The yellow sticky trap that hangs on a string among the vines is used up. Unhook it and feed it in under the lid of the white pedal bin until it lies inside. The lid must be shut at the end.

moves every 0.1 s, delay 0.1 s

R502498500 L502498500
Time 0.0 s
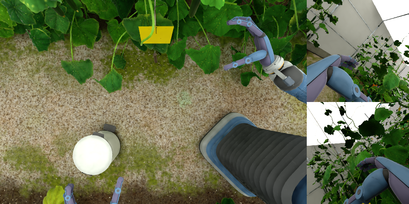C588 R563668299400499503503471596116t515473639i523611642m506611642r489611637e704759260 L463648197487498599598512513116t515527639i523389642m506389642r489389637e555750107

L503499503498499500500t500497501i500504500m500504500r500504500
L504501506495497500500t500494502i500507500m500507500r500507500
R501499500 L506504510491494499500t500491502i500510500m500510500r500510500
L507507514488491498500t500490501i500510500m500510500r500510500
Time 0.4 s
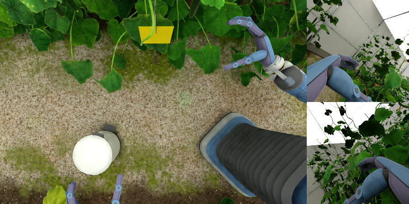C588 R563668299400499503503471596116t515473639i523611642m506611642r489611637e704759260 L464649199484503599598512516112t515522640i523395642m506395642r489394637e555750108

L508510517486489498500t500492503i500510500m500511500r500510500
L507514517485488499500t500491501i500510500m500511500r500510500
L506516516484489500500t500490500i500511500m500511500r500511500
L504519516484489500500t500495498i500511500m500510500r500511500
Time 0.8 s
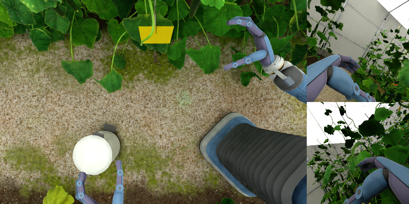C588 R563668299400499503503471596116t515473639i523611642m506611642r489611637e704759260 L466656205469523592595514528086t515510643i523409642m506409642r490408637e554750115

L502522515484489501500t500497499i500511500m500510500r500511500
L501524515484490502500t500495500i500510500m500510500r500510500e499500506
L499527514483490502500t500492499i500505500m500506500r500505500e499500503
L498529514483490502500t500491500i500505500m500505500r500505500e501501503
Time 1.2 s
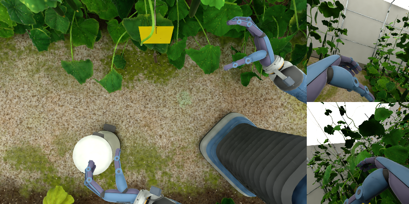C588 R563668299400499503503471596116t515473639i523611642m506611642r489611637e704759260 L465667211455542579589524538067t515505643i523422642m506422642r490422637e553750118

L496532513484490503500t500494501i500504500m500504500r500504500e504502503
L495534512484490504500t500492501e506504502
L494538510484489505500t500499500i500501500m500501500e507504501
L492538509484489505500t500493501i500506499m500503499e508504500
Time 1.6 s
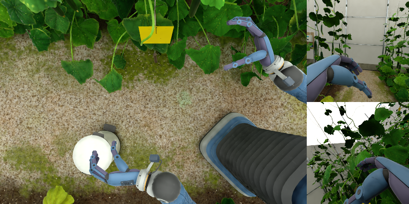C588 R563668299400499503503471596116t515473639i523611642m506611642r489611637e704759260 L462683215442556559581538544053t515495644i523427642m506427642r490426637e554751120

L491541509485490505500t500499500i500501500m500501500e508504500
L490543508485490506500t500496500i500499500e508504499
L489545507485490506500t500495501i500501500m500501500e508505499
L488545506485490507500t500487502i499506499m500503499e506503501
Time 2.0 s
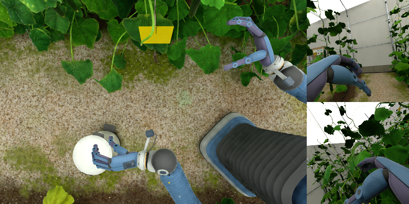C588 R563668299400499503503471596116t515473639i523611642m506611642r489611637e704759260 L456704217428562532569556545048t515491644i523428642m506428642r490426637e558753119

L487547505485490507500t500499500i500499500m500499500e505503502
L486549504485490507500e504503504
L485549503485490507500e502502506
L485549502486490508500e500500508
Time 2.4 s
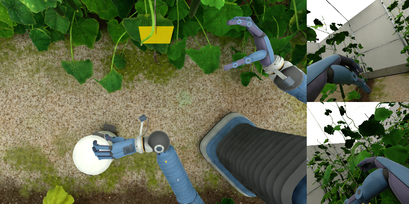C588 R563668299400499503503471596116t515473639i523611642m506611642r489611637e704759260 L450723218420559511558571541046t515489644i523428642m506428642r490426637e560754120

L484549500486490508500e498499510
L483550500486490508500t500501500e497498514
L483551499486489508500e495497518
L483551499486489508500e493496522
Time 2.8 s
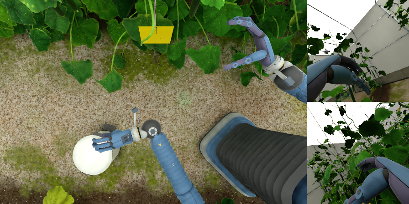C588 R563668299400499503503471596116t515473639i523611642m506611642r489611637e704759260 L442744217414549487543584532048t515490644i523427642m506427642r490426637e559754124

L483550498487490508500e491495526
L483551498487490508500e490493532
L484547497487490508500
L485543496488490507500
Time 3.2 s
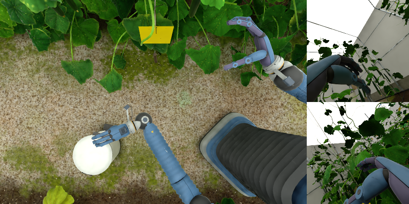C588 R563668299400499503503471596116t515473639i523611642m506611642r489611637e704759260 L434765215412533465527594520048t515490644i523427642m506427642r490426637e556752134

L489534497491492505500
L492522498494495503500
L497510499497497502500
L499502498
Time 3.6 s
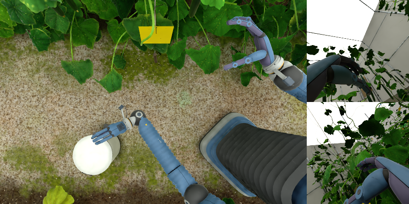C588 R563668299400499503503471596116t515473639i523611642m506611642r489611637e704759260 L430778213414521453518598510048t515490644i523427642m506427642r490426637e552747148

hold
L501499499500500499500
L501498500
hold
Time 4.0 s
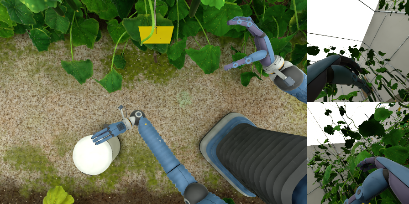C588 R564668299400499503503471596116t515473639i523611642m506611642r489611637e704759260 L430779213415521452518598510048t515490644i523427642m506427642r490426637e551746150

R501500500 L500500499
R501505500e500506499 L501505499e498505502
R501511500e500513500 L502511499e498512501
R501518500e499520501 L502518499e499520499
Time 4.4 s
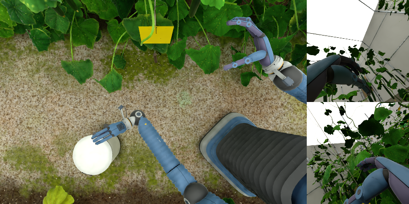C588 R564670299400499503503471596116t515473639i523611642m506611642r489611637e704760260 L430781213415521452518598510048t515490644i523427642m506427642r490426637e551747150

R501520500e498523500 L501520500e498523500
R501525500e500526497 L501525500499500500500e499525502
R501527499500500500500e501526496 L501526500e499524503
R501524499e500525498 L501523499e499524502
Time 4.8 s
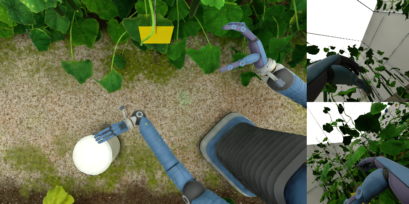C588 R563681299400500503503471596116t515473639i523611642m506611642r489611637e705769259 L430792213415521452519598509048t515490644i523427642m506427642r490426637e551756149

R501520500e498523500 L500519499e499524500
R501519500e498523501 L501519500e499524500
R501519500e497523502 L501518500e498524499
R501519499e497524501 L501519500e499525499
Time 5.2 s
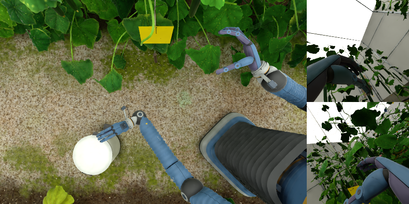C588 R563692299400500503503471596116t515473639i523611642m506611642r489611637e704782259 L430803213415521452518598509048t515490644i523427642m506427642r490426637e550770148

R502520499499500500500e498524501 L501520500e499526499
R501521500e498525501 L501521500e499526500
R501520500e497525501 L500520499500500500500e499526499
R501520500e497525501 L500519500e499526499
